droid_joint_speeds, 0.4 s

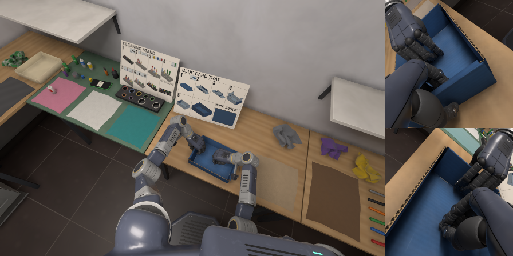R joints -46 26 50 73 23 -79 -78, 478 15 16, 4 12 -99, 28 95 12, 0, tips 15 45 122, 22 50 125, 4 44 122, -13 51 121, -28 53 109. L joints 25 50 -54 44 77 -87 -101, 518 146 23, -1 -3 -100, 27 96 -4, 15, tips 16 -36 122, 21 -66 125, 4 -67 124, -12 -66 121, -27 -64 109. Torso joints 600. Base. Camera 96 121 1004, 50 7 -86, 22 -98 5

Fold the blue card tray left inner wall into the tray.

[-0.01, -0.01, 0.00, 0.01, 0.01, 0.00, 0.00, 1.00, 0.000, 0.000, 0.000, 0.000, 0.000, 0.000, 0.000, 0.000, 0.000, 0.000, 0.000, 0.000, 0.000, 0.000, 0.000, 0.03, 0.01, 0.01, 0.01, 0.00, -0.03, -0.01, 1.00, 0.002, -0.013, -0.007, 0.000, 0.014, -0.003, -0.001, 0.015, -0.004, 0.000, 0.009, -0.001, 0.000, 0.010, 0.000, 0.000, 0.000, 0.000, 0.000]
